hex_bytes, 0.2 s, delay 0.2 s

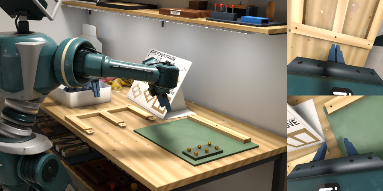R 103 560 1769, 34 93 14, 38 0 -92, 56. L -223 557 1937, 16 95 -26, -85 0 -53, 2. Base. Camera 1445, 0 28 96, 100 -1 0

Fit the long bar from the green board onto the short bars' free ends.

8E78888467547F59B87DB800800800800800800F17800800800
